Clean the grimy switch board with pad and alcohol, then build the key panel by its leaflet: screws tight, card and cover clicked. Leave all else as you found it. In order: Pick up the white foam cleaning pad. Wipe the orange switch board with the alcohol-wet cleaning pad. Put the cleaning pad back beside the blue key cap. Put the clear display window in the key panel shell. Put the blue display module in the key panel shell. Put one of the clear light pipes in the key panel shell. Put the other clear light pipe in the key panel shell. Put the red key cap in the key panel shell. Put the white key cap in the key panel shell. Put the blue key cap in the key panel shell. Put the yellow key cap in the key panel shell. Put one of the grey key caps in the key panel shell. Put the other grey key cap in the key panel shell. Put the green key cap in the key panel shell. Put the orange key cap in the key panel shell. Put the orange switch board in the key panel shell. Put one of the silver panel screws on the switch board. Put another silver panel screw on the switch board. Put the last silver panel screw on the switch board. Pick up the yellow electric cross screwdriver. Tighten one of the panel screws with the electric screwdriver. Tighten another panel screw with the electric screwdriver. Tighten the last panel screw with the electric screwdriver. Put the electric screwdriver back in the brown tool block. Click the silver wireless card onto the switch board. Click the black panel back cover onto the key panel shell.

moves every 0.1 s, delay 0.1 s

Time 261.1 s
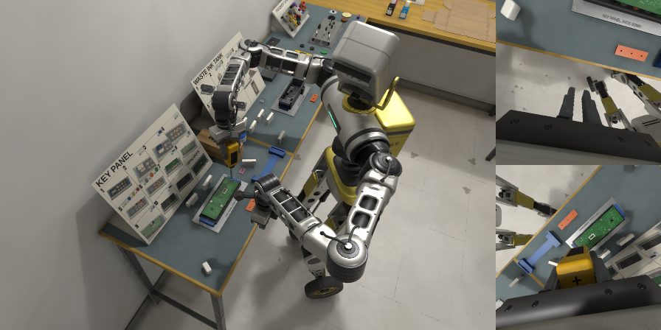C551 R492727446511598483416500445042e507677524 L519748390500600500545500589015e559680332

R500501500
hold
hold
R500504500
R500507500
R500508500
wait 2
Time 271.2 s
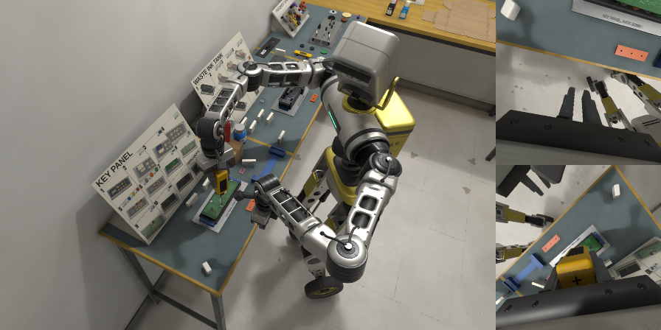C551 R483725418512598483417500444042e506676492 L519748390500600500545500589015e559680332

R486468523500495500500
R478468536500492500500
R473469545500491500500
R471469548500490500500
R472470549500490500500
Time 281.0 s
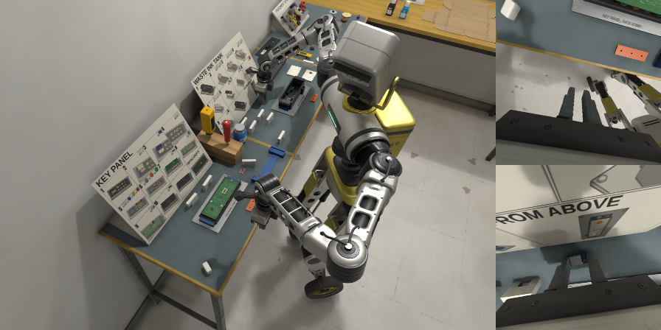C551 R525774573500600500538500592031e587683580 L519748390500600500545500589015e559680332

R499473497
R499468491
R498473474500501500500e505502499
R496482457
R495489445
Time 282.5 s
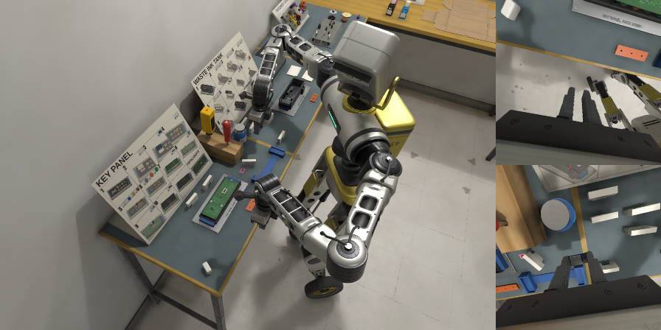C551 R516754497500600501542500591031e534689565 L519748390500600500545500589015e559680332

R475499444
R472499445500501500500
R471500445e464502448
R471500445e471500448
R471500446499501501500e477500448
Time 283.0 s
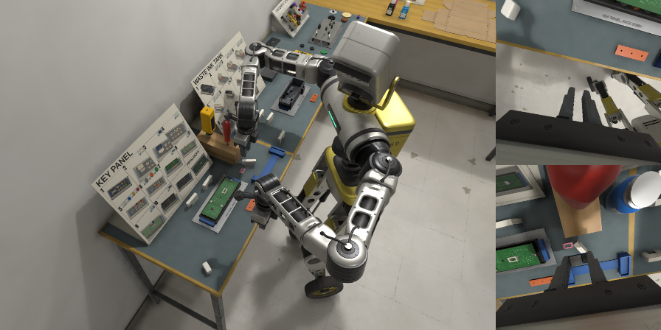C551 R501753467500600501543499590031e511691537 L519748390500600500545500589015e559680332

R471500446
R470500447
R473499452499501501500
R478500459
R484500472
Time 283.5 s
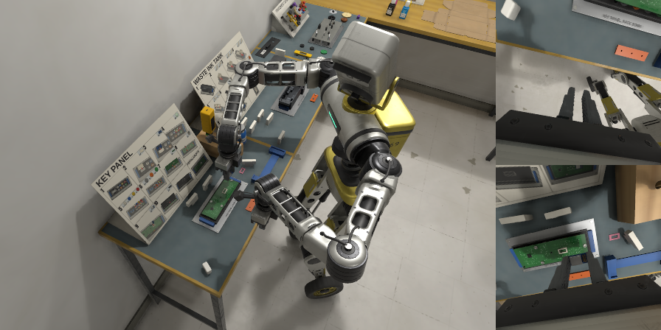C551 R488753442500600501545499589031e505692513 L519748390500600500545500589015e559680332

R489501484
R494501493
R498500498500500500500
hold
hold
hold
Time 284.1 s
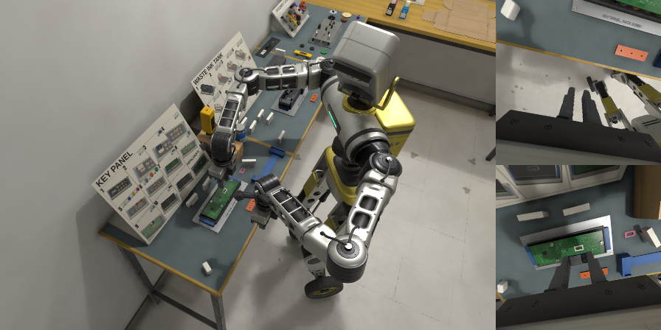C551 R484753435500600500545500589031e505692504 L519748390500600500545500589015e559680332

R500506501
R501513500
R501521500
R501526500
R501524500
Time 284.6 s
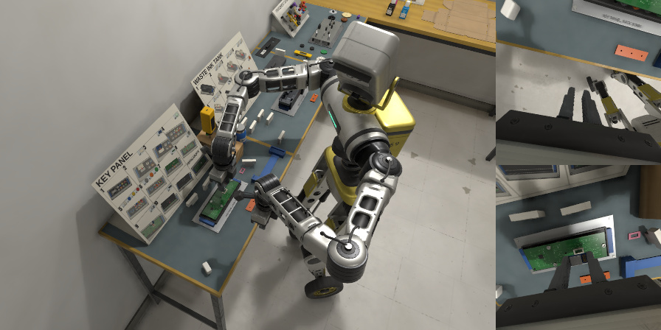C551 R484762435500600500545500589031e505696503 L519748390500600500545500589015e559680332

R501517500
R500511500
R500508500
R500504500
hold
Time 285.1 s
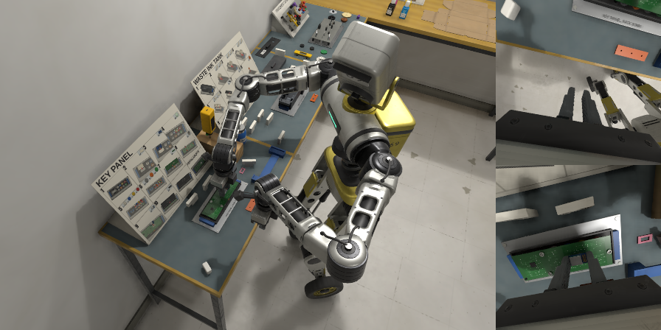C551 R484767435500600500545500589031e506699503 L519748390500600500545500589015e559680332

hold
R500505500
R500508500
R500510500
R500512500
R500512500
hold
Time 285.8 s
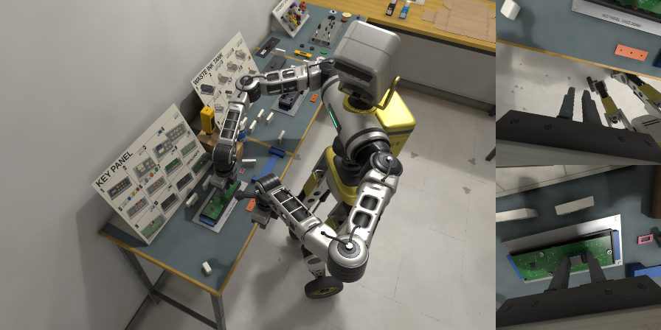C551 R484767435500600500545500589031e506699502 L519748390500600500545500589015e559680332

hold
R500508500
R500505500
R500502500
R500499500
R500498500
hold
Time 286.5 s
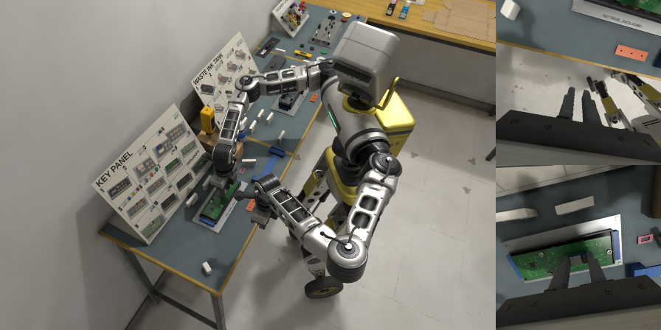C551 R484767435500600500545500589031e506699503 L519748390500600500545500589015e559680332

hold
R500498500500500500510
R500498500500500500507
hold
hold
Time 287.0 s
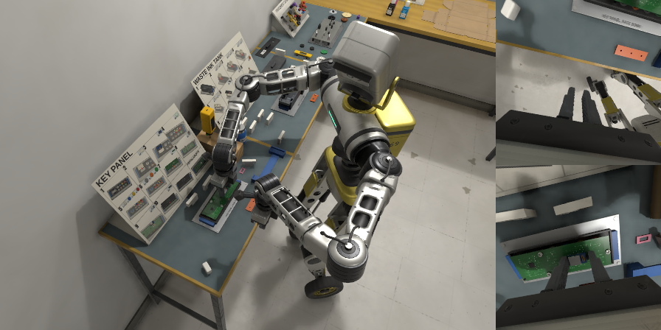C551 R485767435500600500545500589037e506699503 L519748390500600500545500589015e559680332

R500496500
R500489500
R501479504
R503469510
R507465523
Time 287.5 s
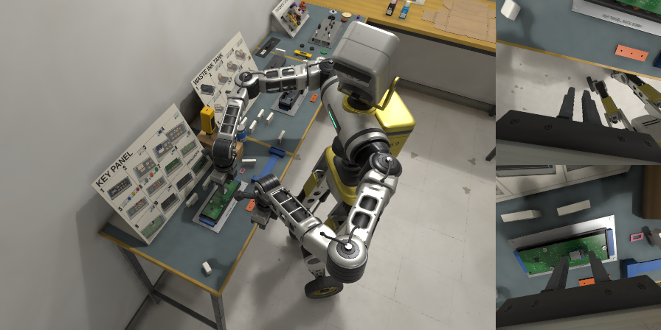C551 R485760436500600500545500589038e505696504 L519748390500600500545500589015e559680332

R511465539
R514466549500500500518
R515467551
R516468552
R516470553
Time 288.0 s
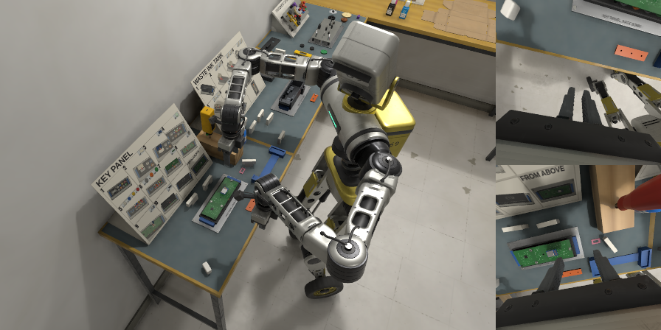C551 R492741459499600499545501589056e507686527 L519748390500600500545500589015e559680332

R516476554
R516483556
R517489558
R518495560
R518499560
